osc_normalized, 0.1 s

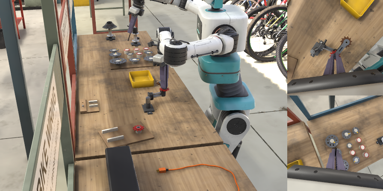R 526 -443 215, 32 -13 -94, -35 -94 2, 4. L 322 147 96, 0 0 -100, -53 -84 0, 9. Base. Camera 346 1775 799, 4 -91 -42, -100 -4 -2

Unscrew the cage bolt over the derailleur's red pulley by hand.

[0.000, 0.000, 0.000, 0.000, 0.000, 0.000, 0.99, 0.000, 0.000, 0.000, -0.003, 0.001, 0.322, 1.00, 0.000, 0.000, 0.000]
